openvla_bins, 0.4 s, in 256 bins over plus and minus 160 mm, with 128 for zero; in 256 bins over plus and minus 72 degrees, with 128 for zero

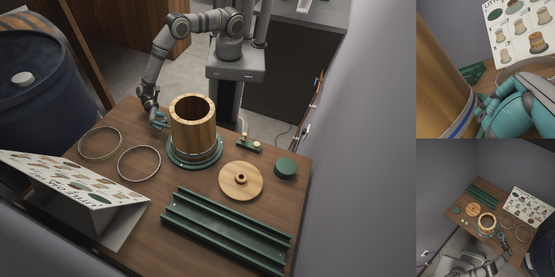R -167 -49 947, 86 51 0, -42 70 -58, 0, tips 18 37 67, 15 40 104, 5 36 62. Base. Camera 1557, 2 -63 -78

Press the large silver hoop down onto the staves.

136 139 134 128 128 128 0 128 128 128 128 128 128 128 128 128 128 128 128
